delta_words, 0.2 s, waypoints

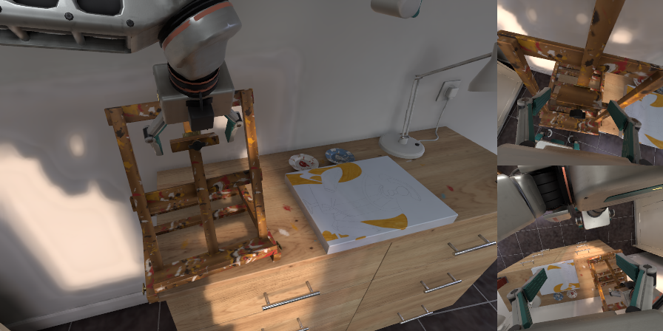R 154 23 186, 0 100 0, -97 0 -26, 144. L -102 271 435, -17 86 48, 94 0 34, 124. Camera 603, 0 60 80, 100 0 0

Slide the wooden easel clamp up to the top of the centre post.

R right 0 L right 0 tipnear 1 close 37
